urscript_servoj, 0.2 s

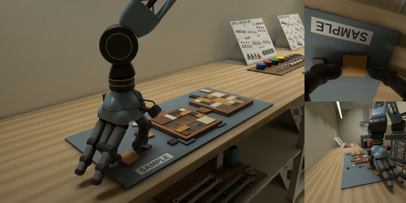R joints -11 51 18 90 -20 42 -46, 740 293 24, 0 1 -100, 11 99 1, 47, tips 0 -36 158, 30 124 157, 0 34 160, -30 122 160. Torso joints 556. Camera 378 738 376, 50 -79 -35, -85 -52 -3
servoj([-0.1963, 0.8933, 0.3091, 1.5731, -0.3571, 0.7278, -0.7965])
rq_move(176)
set_thumb([0.000, -0.036, 0.158])
set_index([0.030, 0.124, 0.157])
set_middle([0.000, 0.034, 0.160])
set_ring([-0.030, 0.122, 0.160])
set_torso([0.556])

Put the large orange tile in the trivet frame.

servoj([-0.1979, 0.9014, 0.3052, 1.5751, -0.3606, 0.7154, -0.7941])
set_index([0.030, 0.124, 0.158])
set_ring([-0.030, 0.125, 0.156])
